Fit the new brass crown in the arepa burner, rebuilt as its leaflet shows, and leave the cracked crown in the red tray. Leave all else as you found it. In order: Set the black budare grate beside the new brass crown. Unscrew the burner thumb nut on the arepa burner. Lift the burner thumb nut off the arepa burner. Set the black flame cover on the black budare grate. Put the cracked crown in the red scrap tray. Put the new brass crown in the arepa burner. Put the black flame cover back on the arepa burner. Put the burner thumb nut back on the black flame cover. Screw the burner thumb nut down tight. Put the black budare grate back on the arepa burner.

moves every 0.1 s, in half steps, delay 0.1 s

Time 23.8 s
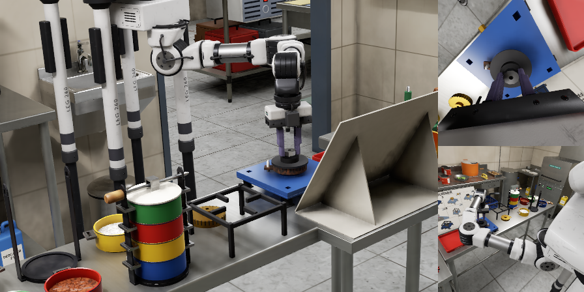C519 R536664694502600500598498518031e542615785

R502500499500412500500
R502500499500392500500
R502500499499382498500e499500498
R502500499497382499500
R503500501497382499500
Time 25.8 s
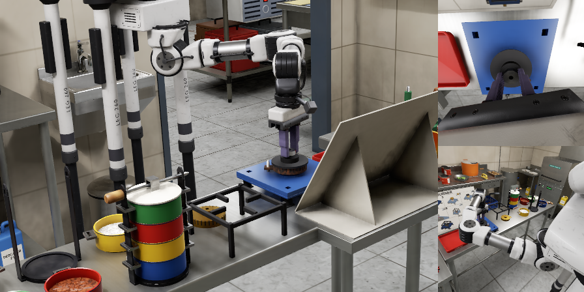C519 R536664694501600500440501420031e542612785

R501500502500382500500e500498500
R501500502500382500500
R500500500500382500500
R500500500499386498500
R500500500497402499500
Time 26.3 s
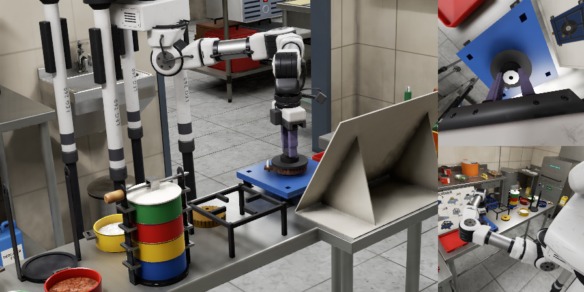C519 R536664694502600501539500408031e542610785

R500500500497422499510
R500500500498454501500
hold
R500500500499498498500
R500500500499506498500
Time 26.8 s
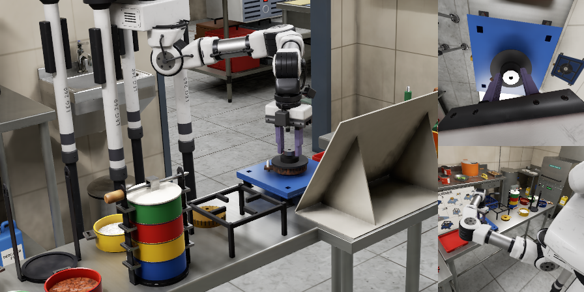C519 R536664694501600501583499444041e542608785

R500500500500528500500
R502500499500556500500
R500500500502586499500
R500500500502606499500e501514497
R500500500502616499500
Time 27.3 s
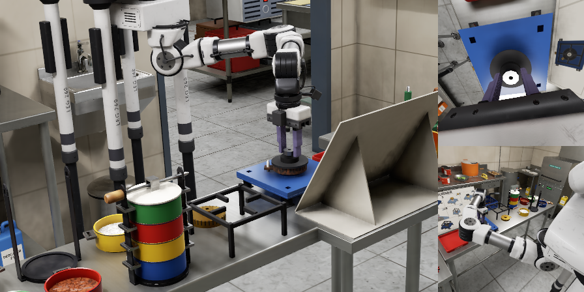C519 R536664694502600500557499418041e542609785

R500500500501618502500
R500500500501618502500
R500500500502618499500
R500500500502618499500
R500500500502618499500
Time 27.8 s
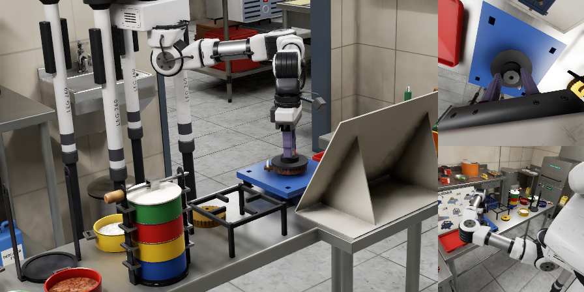C519 R536664694502600501459501409041e542611785

R500500500501616502500
R500500500501618502500
R500500500500618500500
R500500500500618500500
R500500500502618499500
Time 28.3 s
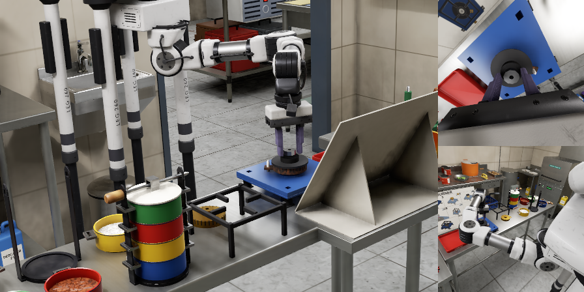C519 R536664694502600500401502489041e542613785

R500500500502618499500
R500500500503618501500
R500500500503618501500
R500500500501618502500
R500502500500618500500
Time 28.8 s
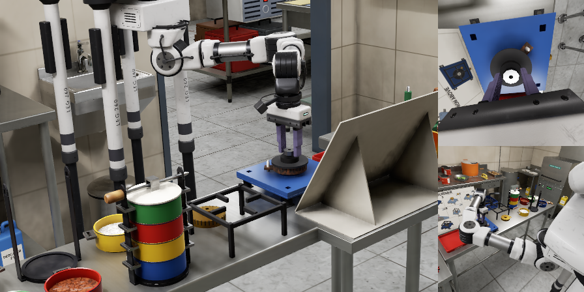C519 R536664694502600501441500580041e542613785

R500500500500618500500
R500500500502618499500
R500500500502618499500
R500500500502618499500
R500500500502618499500
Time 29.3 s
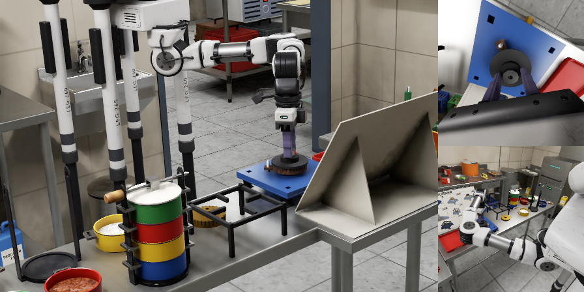C519 R536664694502600500540499592041e542614785

R500500500503614501500
R500500500501598502500
R500500500500576500500
R500500500500544500500
hold
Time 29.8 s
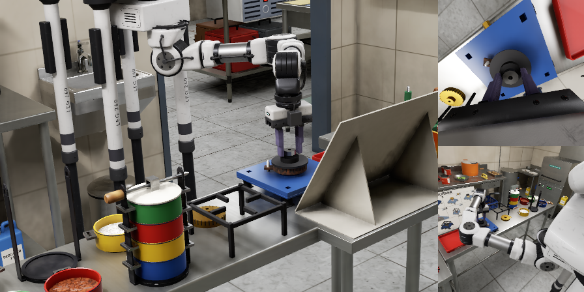C519 R536664695502600500597498526041e542615785

R500500500500502500500
R500500500500500500460
hold
hold
hold
hold
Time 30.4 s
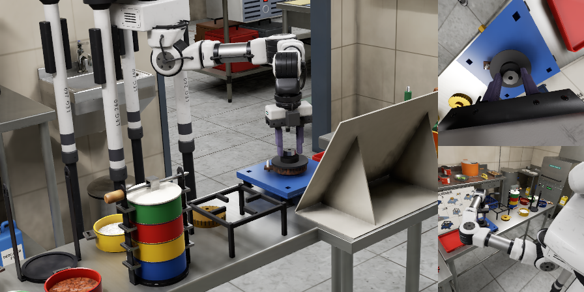C519 R536664695501600501598498518041e542615785

hold
hold
hold
R500500500499472498500e501508502
R500500500499442498500
R500500500499412498500
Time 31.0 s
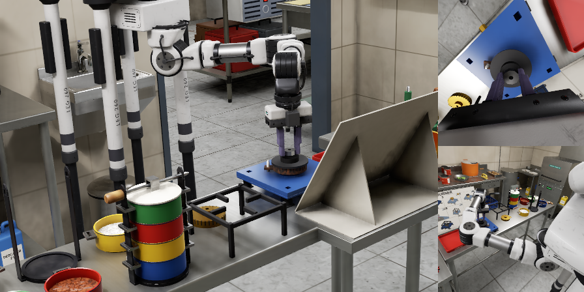C519 R536664694501600500597498524030e542615785

R500500500500394500500
R502500499500384500500
R502500499499384498500
R502500499499382498500
R502500499497382499500
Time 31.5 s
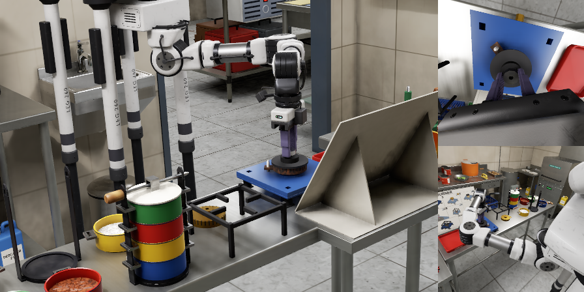C519 R536664694502600501541499591030e542615784

R503500501497382499500e502502504
R501500502497382499500
R501500502498382501500
R500500500498382501500
R501500502499382498500
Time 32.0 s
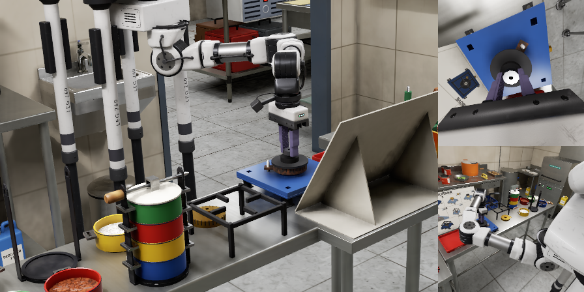C519 R536664694502600501442501581030e542614785

R501500502499382498500
R501500502499382498500e500498500
R500500500497382499500
R502500499497382499500
R502500499497382499500
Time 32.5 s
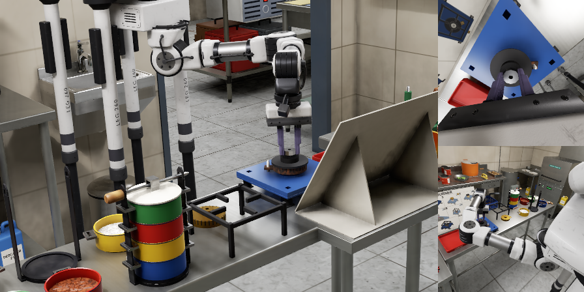C519 R536664695501600501400502491029e542613785

R502500499499382498500
R502500499499382498500e499496498
R502500499497382499500
R502500499499382498500
R502500499499380498500
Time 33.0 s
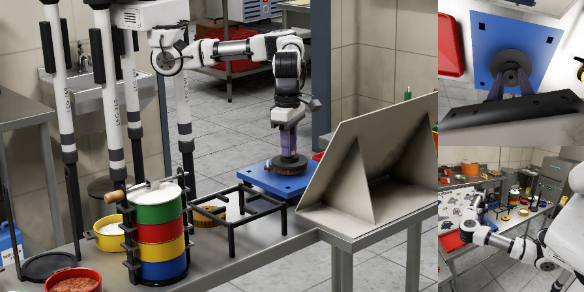C519 R536664694501600501458501409029e542611785

R503500501499380498500
R503500501499382498500e500498500
R503500501498386496500
R503500501498400496500
R503500501499422498511
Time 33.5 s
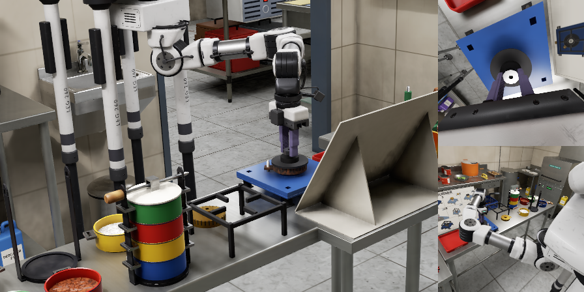C519 R536664694501600501557500418029e542610785

R503500501499456498500
hold
R501500502499498498500
R500500500500504500500
R500500500500528500500
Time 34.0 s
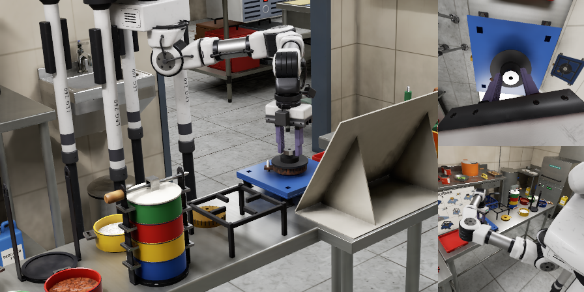C519 R536664695502600501582499443040e542609785

R500500500500556500500
R500500500500586500500
R500500500502606499500
R500500500502616499500
R499500498500618500500
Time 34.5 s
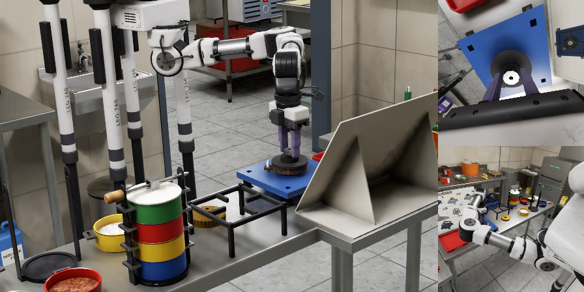C519 R536664695502600500549500413040e542610785

R500500500501618502500
R500500500503618501500
R498500501502618499500
R498500501500618500500
R500500500500618500500
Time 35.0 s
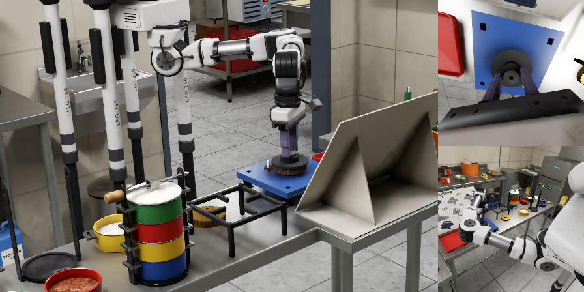C519 R536664694502600501441502419040e542611785

R502500499502618499500
R500500500502618499500
R500500500501618502500
R500500500501618502500
R500500500502616499500
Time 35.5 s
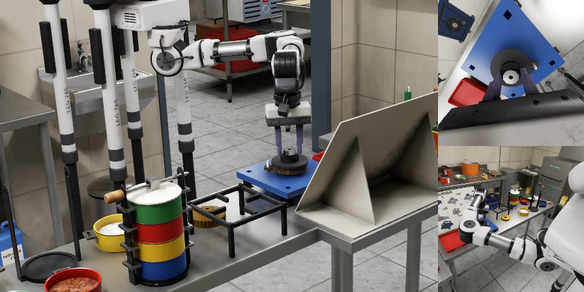C519 R536664694502600500401502510040e542612785

R500500500502618499500
R500500500503618501500
R500500500503618501500
R500500500500618500500
R500500500500618500500
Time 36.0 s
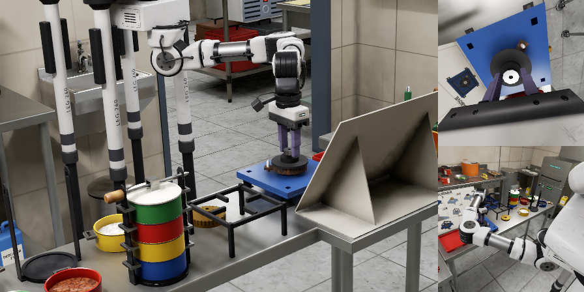C519 R536664694502600501458500591040e542613784

R500500500502618499500e501512502
R500500500502618499500
R500500500503618501500
R500500500503618501500
R500500500502614499500
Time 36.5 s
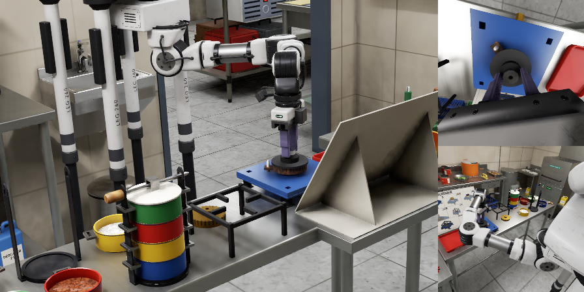C519 R536664694502600500558499582040e542615785

R500500500500598500500
R500500500500576500500
R500500500500544500500
hold
hold
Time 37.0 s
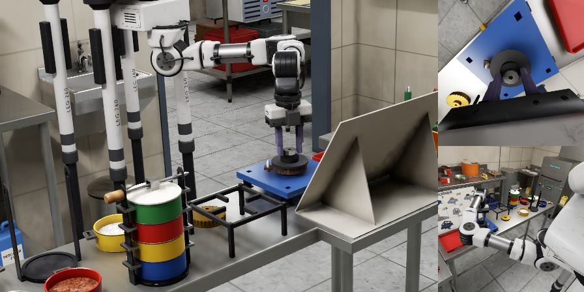C519 R536664694502600500598498519040e542615785

R500500500500500500460
hold
hold
hold
hold
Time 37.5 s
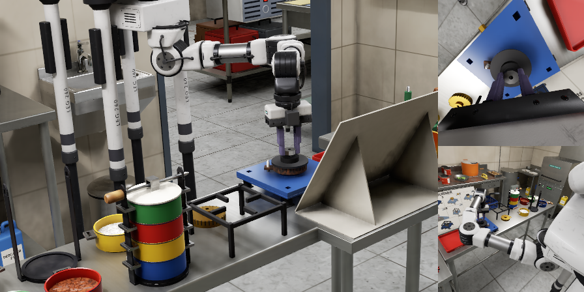C519 R536664694502600500598498518029e542615785

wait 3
R500500500500472500500
R500500500500442500500
R500500500500412500500
R500500500500394500500
R500500500500386500500e499500498
